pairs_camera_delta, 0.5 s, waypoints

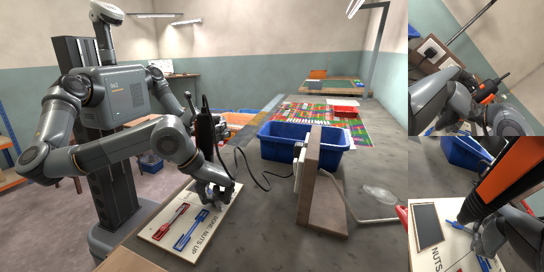R 34 172 535, 3 93 36, 99 -7 10, 0, tips 17 34 108, 24 53 109, 6 45 63, -13 39 58. L 3 -8 522, -30 35 -88, -95 -2 32, 37, tips 18 -20 124, 26 -74 125, 6 -74 124, -13 -37 60. Base. Camera 370, -5 -93 -37

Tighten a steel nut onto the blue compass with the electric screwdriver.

R: position x=+0 y=+0 z=+0 grip=+1 thumb thumb_x=+1 thumb_y=+8 thumb_z=-4 index index_x=-1 index_y=-7 index_z=-5 middle middle_x=+0 middle_y=+0 middle_z=+0 ring ring_x=+0 ring_y=+1 ring_z=+0 | L: position x=+0 y=-1 z=+0 rotation rx=-0.1 ry=+0.0 rz=+0.0 grip=-15 thumb thumb_x=+5 thumb_y=-36 thumb_z=-12 index index_x=-2 index_y=+18 index_z=-4 middle middle_x=+0 middle_y=+17 middle_z=-6 ring ring_x=+0 ring_y=+0 ring_z=+0
